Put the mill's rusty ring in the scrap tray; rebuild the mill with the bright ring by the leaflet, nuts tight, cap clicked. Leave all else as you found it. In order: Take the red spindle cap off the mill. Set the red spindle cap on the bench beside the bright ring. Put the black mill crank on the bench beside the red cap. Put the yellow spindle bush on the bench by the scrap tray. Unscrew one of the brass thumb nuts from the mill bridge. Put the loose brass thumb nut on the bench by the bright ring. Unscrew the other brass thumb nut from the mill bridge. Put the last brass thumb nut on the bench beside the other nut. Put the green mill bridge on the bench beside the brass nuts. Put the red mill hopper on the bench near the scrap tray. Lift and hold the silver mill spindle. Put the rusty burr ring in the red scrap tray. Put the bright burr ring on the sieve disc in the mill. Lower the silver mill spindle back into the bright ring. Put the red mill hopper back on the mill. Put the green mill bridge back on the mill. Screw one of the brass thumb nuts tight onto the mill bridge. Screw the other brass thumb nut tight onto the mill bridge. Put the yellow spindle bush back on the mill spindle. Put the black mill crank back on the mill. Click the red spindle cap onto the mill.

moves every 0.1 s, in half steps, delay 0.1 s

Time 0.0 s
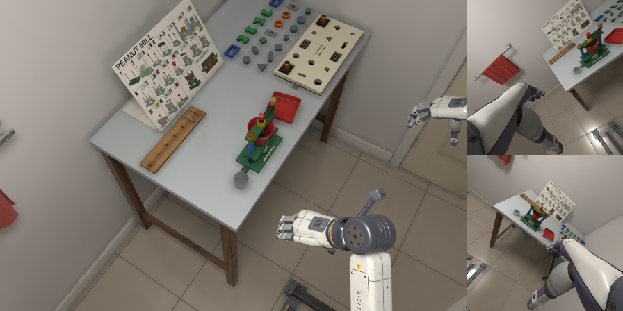C558 R622728414500600500416500555096t515488623i521606624m504606625r487607622l472604602e705733401 L533728342500600500584500445096t515512623i521394624m504394625r487393622l472396602e557724258

hold
R500498500 L500498500
R500492500e500492500 L500492500e500492500
R500482500e500482500 L500482500e500482500
R500474500e500474500 L500472500e500472500
R500466500e500466500 L500466500e500466500
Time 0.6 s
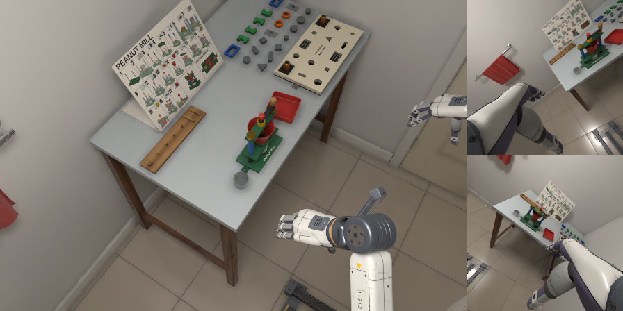C558 R622726414500600500416500555096t515488623i521606624m504606625r487607622l472604602e705732401 L533727342500600500584500445096t515512623i521394624m504394625r487393622l472396602e557722258

R500460500e500460500 L500460500e500460500
R500452500e498454498 L500452500e502456502
R500446500e496450497 L500446500e503454505
R500448500e498452498 L500448500e504454503
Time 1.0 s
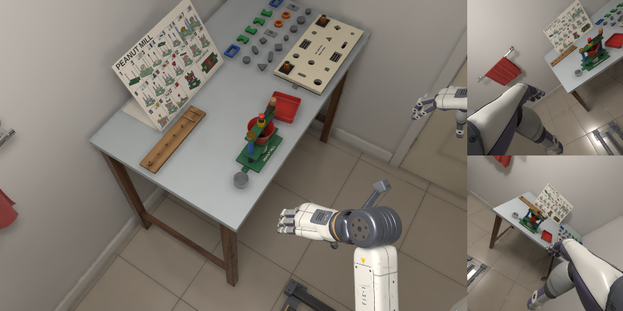C558 R622717414500600500416500555096t515488623i521606624m504606625r487607622l472604602e704723400 L533718342500600500584500445096t515512623i521394624m504394625r487393622l472396602e558714259

R500456500e500456500 L500456500e500456500
R500460500e502458500 L500460500e498458498
R500458500e502458500 L500458500e498456498
R500456500e500456500 L500456500e500456498
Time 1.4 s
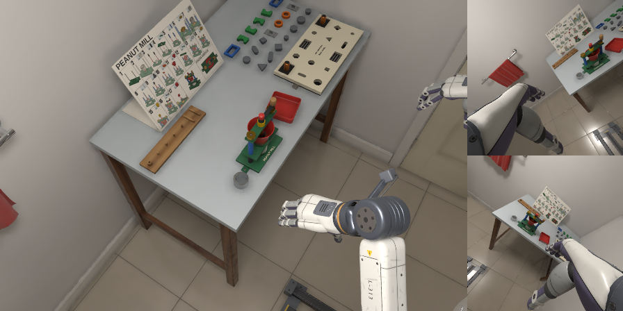C558 R622707414500600500416500555096t515488623i521606624m504606625r487607622l472604602e704714400 L533708342500600500584500445096t515512623i521394624m504394625r487393622l472396602e558705259

R500454500e500456500 L500456500e500456500
R500454500e498456500 L500454500e500456500
R500456500e500456500 L500456500e500456500
R500460500e502458500 L500460500e498458498
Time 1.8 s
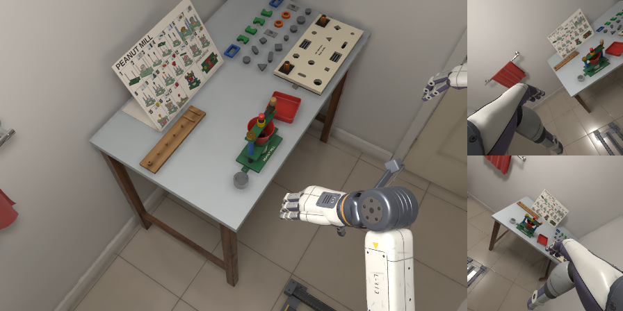C558 R622698414500600500416500555096t515488623i521606624m504606625r487607622l472604602e704704400 L533699342500600500584500445096t515512623i521394624m504394625r487393622l472396602e558695259

R500458500e502458500 L500458500e500458500
R500458500e500458500 L500458500e500458500
R500458500e500458500 L500458500e500458500
R500458500e500458500 L500458500e500458500
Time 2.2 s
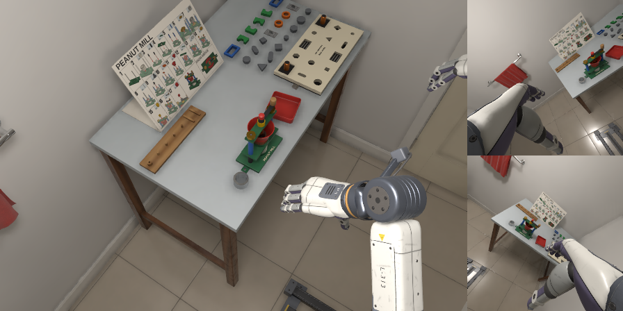C558 R622689414500600500416500555096t515488623i521606624m504606625r487607622l472604602e704695400 L533690342500600500584500445096t515512623i521394624m504394625r487393622l472396602e558686259

R500458500e500458500 L500458500e500458500
R500456500e500456500 L500456500e500458500
R500456500e500456500 L500456500e500456500
R500458500e502458500 L500458500e498456498
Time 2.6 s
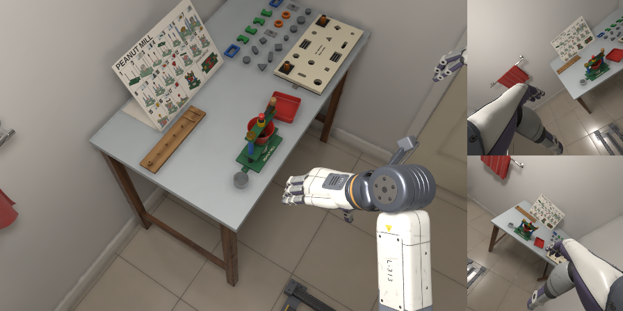C558 R622680414500600500416500555096t515488623i521606624m504606625r487607622l472604602e704686400 L533681342500600500584500445096t515512623i521394624m504394625r487393622l472396602e558678259

R500456500e500456500 L500456500e500456500
R500456500e500456500 L500456500e500456500
R500456500e500456500 L500456500e500456500
R500458500e500458500 L500458500e500456498
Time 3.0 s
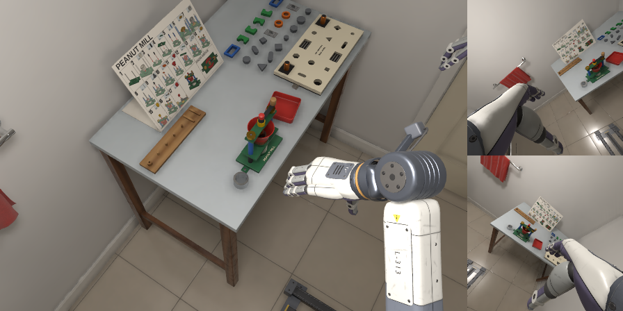C558 R622671414500600500416500555096t515488623i521606624m504606625r487607622l472604602e704677400 L533672342500600500584500445096t515512623i521394624m504394625r487393622l472396602e558668259

R500456500e500458500 L500456500e500456500
R500458500e500458500 L500458500e498458500
R500458500e502458500 L500458500e498458500
R500462500e502460500 L500462500e498458498
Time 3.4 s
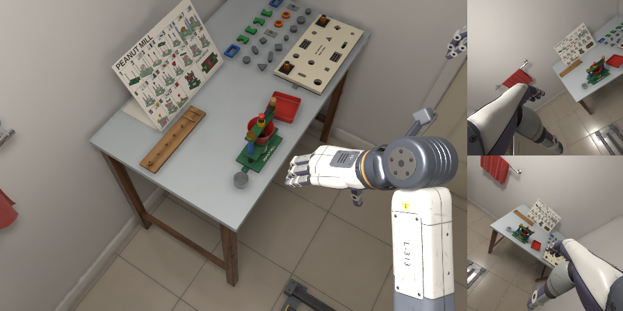C558 R622662414500600500416500555096t515488623i521606624m504606625r487607622l472604602e704668400 L533663342500600500584500445096t515512623i521394624m504394625r487393622l472396602e558659259

R500468500e504464503 L500468500e497460495
R500476500e503472505 L500476500e495468495
R500484500e502482502 L500484500e496480497
hold
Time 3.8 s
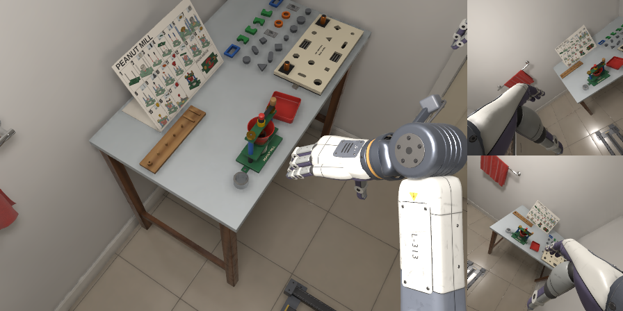C558 R622655414500600500416500555096t515488623i521606624m504606625r487607622l472604602e705661401 L533656342500600500584500445096t515512623i521394624m504394625r487393622l472396602e557651258

hold
hold
hold
hold
L500498500 B502500499
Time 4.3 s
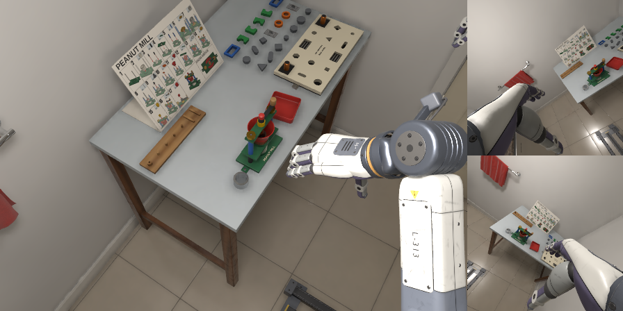C558 R622654414500600500416500555096t515488623i521606624m504606625r487607622l472604602e705660401 L533655342500600500584500445096t515512623i521394624m504394625r487393622l472396602e557651258

B510500497
B520500494
B531500490
B542500487
